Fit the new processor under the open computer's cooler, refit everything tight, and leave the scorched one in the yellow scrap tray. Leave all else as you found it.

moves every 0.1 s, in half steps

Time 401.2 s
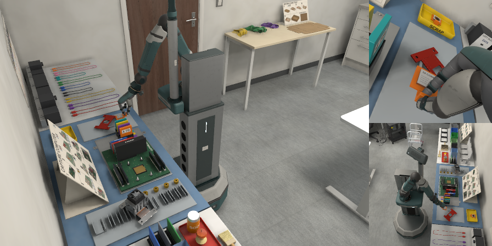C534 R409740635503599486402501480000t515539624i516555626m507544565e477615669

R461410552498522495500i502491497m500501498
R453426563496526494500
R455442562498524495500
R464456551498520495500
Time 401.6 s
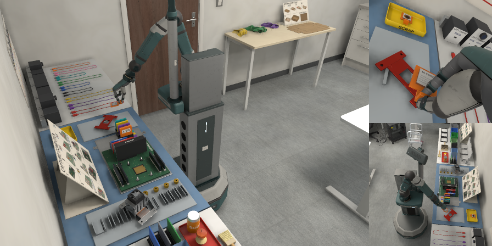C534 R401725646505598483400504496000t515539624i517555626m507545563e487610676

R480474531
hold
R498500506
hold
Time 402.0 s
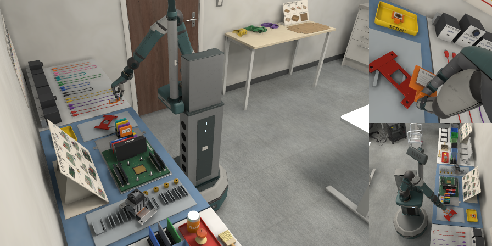C534 R399723649505598483400505500000t515539624i517555626m507545563e488610677

hold
R501500503500500500500
R501500503
R501500503
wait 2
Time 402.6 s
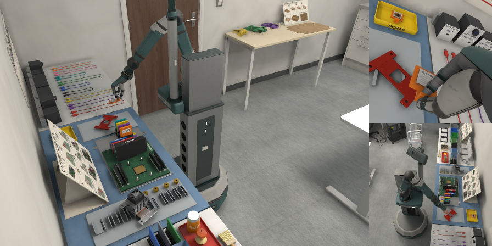C534 R399723649505598483400505500000t515539624i517555626m507545563e488610677

hold
B495500499
B486500499
B475500498
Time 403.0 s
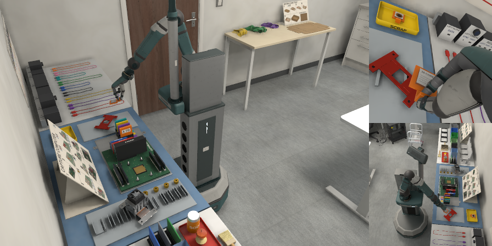C534 R401723647505598483400505500000t515539624i517555626m507545563e489610675

B465500497
Rt502508498 B456500496
B448500495
B441500495
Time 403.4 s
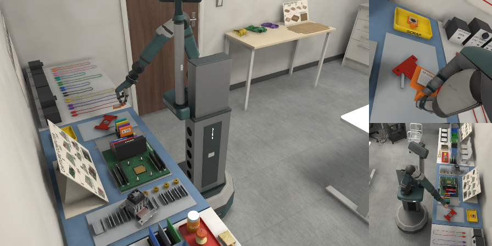C534 R410723632505598483400505501000t516539625i517555626m507545563e497610661

B435500494
B431500494
B428501493
B427501493
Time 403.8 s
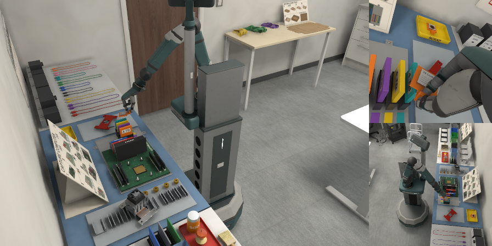C534 R423723609504598483400505503000t516539625i517555626m507545563e511610637

B428501494
R499500502 B430500496
B434500495
Rt500507497 B440500495
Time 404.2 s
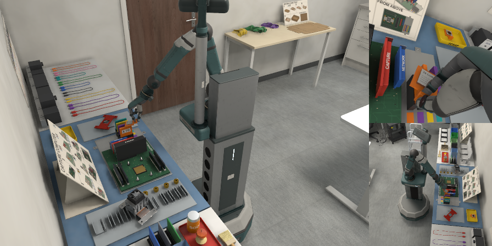C534 R436723585504598483400505504000t516539625i517555626m507545563e524610612

B447500494
B455500496
B463500496
B473500498
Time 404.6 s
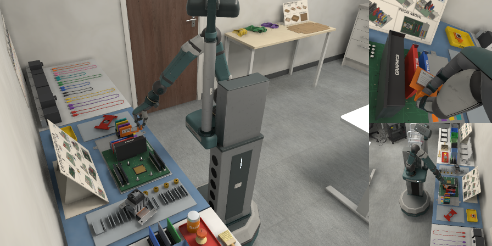C534 R444723571504598483400505506000t516539624i517555626m507545563e533610595

B484500499
B494500502
B499500512
B501500529
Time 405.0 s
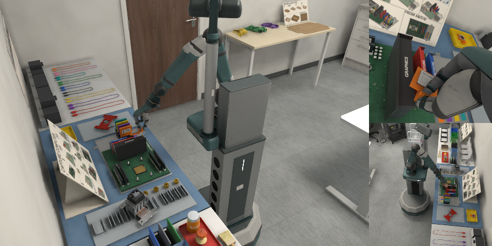C534 R445723568504598483400505505000t516539624i517555626m507545563e535610591

R501498496 B501500547
B500500560
B500500568
R501500498 B500500570
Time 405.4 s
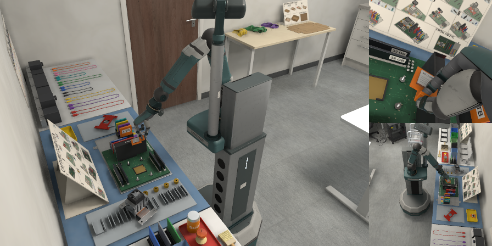C534 R450723546507598484401505486000t516539624i517555626m507545563e534610587

B500500566
B500500556
B500500541
R499500502 B500500523
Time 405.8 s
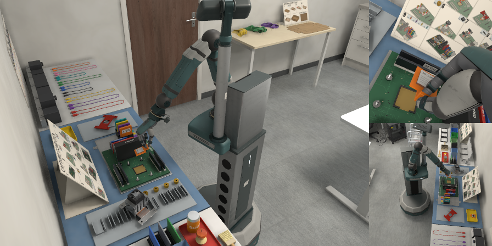C534 R456723530509598485404505472000t516539624i517555626m507545563e533610582

R499500504
hold
hold
hold
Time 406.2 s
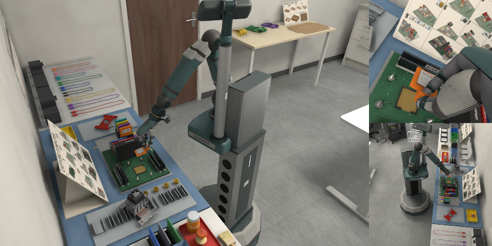C534 R456723530509598485404505472000t516539624i517555626m507545563e533610581

hold
R500526496
R499556491
R498584489500498500500
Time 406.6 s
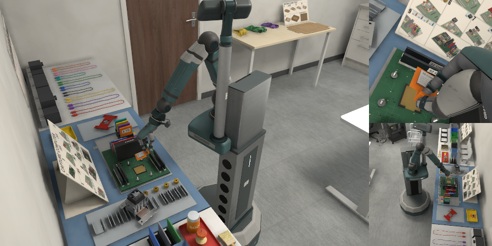C534 R456731529510598485404505471000t516539624i517555626m507545563e529611579

R500594489
R500588494
R501568496
R501536498
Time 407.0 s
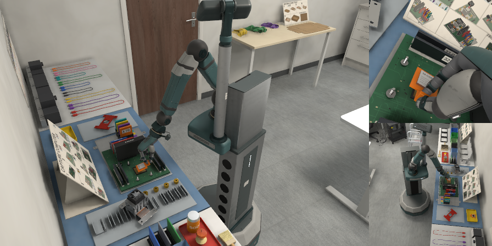C534 R456747527510598485405505471000t516539624i517555626m507545563e517618571

R502512501
hold
Rt499507498i501490497
R500500500500500500500
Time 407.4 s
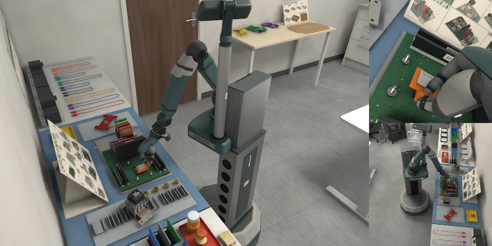C534 R456747527510598485405505471000t516539624i517555626m507545563e515619570

hold
hold
R499500497
hold
